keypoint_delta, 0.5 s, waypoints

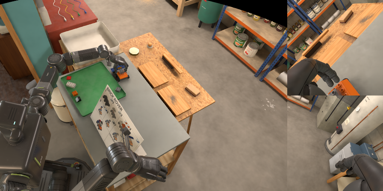R 66 853 252, 0 100 0, 100 0 3, 96, tips 15 -12 123, 21 106 124, 4 106 125, -13 107 122, -28 104 102. L -100 1200 1084, 3 100 -2, -96 2 -27, 46, tips 15 -16 124, 23 -77 126, 5 -77 125, -10 -41 62, -22 -40 56. Base. Camera 1298, 5 81 58, 100 -6 0

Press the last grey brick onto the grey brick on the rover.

R499500500501500500501500500 L483546381498498548486501468t500499500i501500500m501500500r500501504l501500503 B500500500
